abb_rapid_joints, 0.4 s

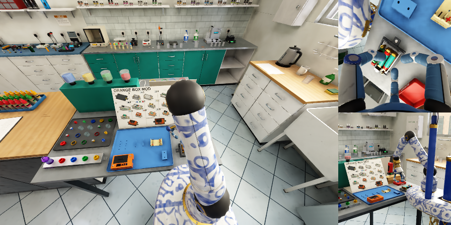R joints -32 29 -33 116 18 63 -12, 372 40 78, -37 1 -93, 93 0 -37, 35, tips 0 -29 134, 20 12 131, -21 12 131. Torso joints 593. Base. Camera 19 143 717, 68 -6 -73, -9 -100 0
MoveAbsJ [-32.2,29.1,-32.6,115.9,17.8,62.9,-11.6], vmax, fine, tool0;
g_MoveTo 34.8;
Set_thumb [0.0,-29.2,134.5];
Set_index [19.9,11.6,131.3];
Set_middle [-20.7,11.9,131.4];
Set_torso [592.8];
Set_base [0.0,0.0,0.0];

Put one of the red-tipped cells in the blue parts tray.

MoveAbsJ [-24.6,35.9,-32.0,113.5,17.7,62.3,-18.5], vmax, fine, tool0;
g_MoveTo 34.5;
Set_thumb [0.0,-25.3,132.3];
Set_index [21.8,12.0,132.9];
Set_middle [-21.7,12.2,132.5];
Set_base [-0.1,0.1,0.0];
